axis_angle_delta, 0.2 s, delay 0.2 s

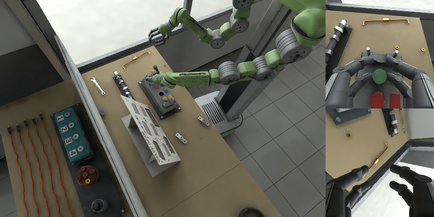R 522 -380 199, 64 -18 -75, 71 -23 67, 40, tips 18 -28 146, 18 28 147, -18 27 146, -18 -28 147. L 613 -156 111, 16 -69 -71, -98 -22 0, 23, tips 18 19 147, 18 -20 147, -18 -20 147, -18 21 147. Base. Camera 866 548 1119, -20 -41 -89, -92 38 3

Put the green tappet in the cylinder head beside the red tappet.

right position: 0.0 0.0 0.0; rotation: -0.90 0.43 -0.01 0.1; gripper: 4.0; thumb: 0.0 0.0 0.0; index: 0.0 0.0 0.0; middle: 0.0 0.0 0.0; ring: 0.0 0.0 0.0
left position: 0.0 0.0 -1.2; gripper: 2.3; thumb: 0.0 0.0 0.0; index: 0.0 0.0 0.0; middle: 0.0 1.3 -0.5; ring: 0.0 -1.4 -0.5
